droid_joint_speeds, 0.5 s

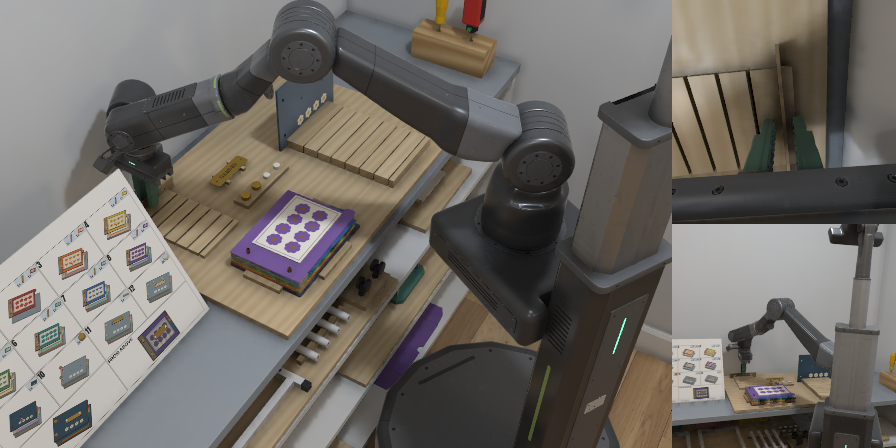R joints -58 70 42 -1 65 -61, 499 568 843, 4 2 -100, 87 49 5, 17. Torso joints 474. Base. Camera -764 841 1961, 63 -35 -69, -49 -87 -1

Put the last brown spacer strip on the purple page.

[0.00, 0.00, 0.00, 0.00, 0.00, 0.00, 1.00, 0.000, 0.000, 0.000, 0.000]
